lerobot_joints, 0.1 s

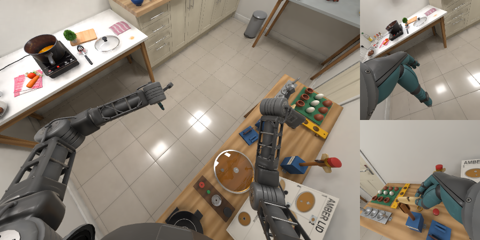R joints 21 15 -3 97 -41 -103 125, 568 -483 311, 58 -42 -70, -59 -81 0, 1, tips 16 38 124, 24 55 125, 6 55 125, -10 43 56. L joints 54 39 -66 104 33 -104 113, 552 207 257, 3 -13 -99, -52 -85 10, 96, tips 15 12 123, 21 -106 124, 4 -106 125, -13 -107 122. Torso joints 493. Base. Camera 218 10 853, 39 6 -92, 16 -99 0
{"right_j1.pos": 21.0, "right_j2.pos": 14.7, "right_j3.pos": -2.5, "right_j4.pos": 96.9, "right_j5.pos": -41.3, "right_j6.pos": -102.5, "right_j7.pos": 125.4, "right_grip.pos": 1, "right_thumb_x.pos": 15.7, "right_thumb_y.pos": 38.3, "right_thumb_z.pos": 124.0, "right_index_x.pos": 23.7, "right_index_y.pos": 54.9, "right_index_z.pos": 125.1, "right_middle_x.pos": 5.8, "right_middle_y.pos": 54.6, "right_middle_z.pos": 124.9, "right_ring_x.pos": -10.1, "right_ring_y.pos": 42.5, "right_ring_z.pos": 56.1, "left_j1.pos": 54.4, "left_j2.pos": 39.5, "left_j3.pos": -66.4, "left_j4.pos": 103.8, "left_j5.pos": 32.5, "left_j6.pos": -103.5, "left_j7.pos": 112.7, "left_grip.pos": 100, "left_thumb_x.pos": 15.0, "left_thumb_y.pos": 12.0, "left_thumb_z.pos": 123.1, "left_index_x.pos": 21.1, "left_index_y.pos": -105.6, "left_index_z.pos": 124.2, "left_middle_x.pos": 4.0, "left_middle_y.pos": -106.2, "left_middle_z.pos": 125.3, "left_ring_x.pos": -12.6, "left_ring_y.pos": -106.9, "left_ring_z.pos": 121.5, "t1.pos": 492.8, "forward.pos": 0.0, "left.pos": 0.0, "turn_left.pos": 0.0}

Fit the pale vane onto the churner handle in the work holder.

{"right_j1.pos": 20.2, "right_j2.pos": 14.9, "right_j3.pos": -4.2, "right_j4.pos": 95.6, "right_j5.pos": -44.6, "right_j6.pos": -100.3, "right_j7.pos": 129.4, "right_grip.pos": 0, "right_thumb_x.pos": 17.2, "right_thumb_y.pos": 51.1, "right_thumb_z.pos": 119.4, "right_index_x.pos": 22.0, "right_index_y.pos": 48.1, "right_index_z.pos": 122.3, "right_middle_x.pos": 6.0, "right_middle_y.pos": 49.3, "right_middle_z.pos": 122.7, "right_ring_x.pos": -10.0, "right_ring_y.pos": 42.1, "right_ring_z.pos": 56.3, "left_j1.pos": 54.4, "left_j2.pos": 39.4, "left_j3.pos": -66.4, "left_j4.pos": 103.7, "left_j5.pos": 32.5, "left_j6.pos": -103.5, "left_j7.pos": 112.7, "left_grip.pos": 100, "left_thumb_x.pos": 15.0, "left_thumb_y.pos": 12.0, "left_thumb_z.pos": 123.1, "left_index_x.pos": 21.1, "left_index_y.pos": -105.6, "left_index_z.pos": 124.2, "left_middle_x.pos": 4.0, "left_middle_y.pos": -106.2, "left_middle_z.pos": 125.3, "left_ring_x.pos": -12.6, "left_ring_y.pos": -106.9, "left_ring_z.pos": 121.5, "t1.pos": 492.7, "forward.pos": 0.1, "left.pos": 0.0, "turn_left.pos": 0.0}
